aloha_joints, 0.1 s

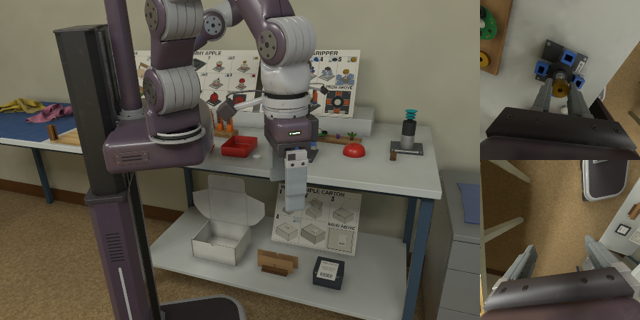R joints 60 18 6 112 0 44 -60, 238 -500 280, 0 0 -100, 0 100 0, 94. L joints 11 49 7 94 0 30 151, 490 270 118, 0 0 -100, -33 -94 0, 32. Torso joints 769. Base. Camera 102 -1018 557, 11 91 -39, 99 -14 -5
[0.185, 0.849, 0.124, 1.637, -0.008, 0.532, 2.629, 0.34, 1.055, 0.311, 0.106, 1.957, 0.000, 0.769, -1.055, 1.00, 0.769, 0.000, 0.000, 0.000]

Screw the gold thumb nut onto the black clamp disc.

[0.184, 0.858, 0.126, 1.631, -0.008, 0.526, 2.631, 0.00, 1.055, 0.311, 0.106, 1.957, 0.000, 0.769, -1.056, 1.00, 0.769, 0.000, 0.000, 0.000]
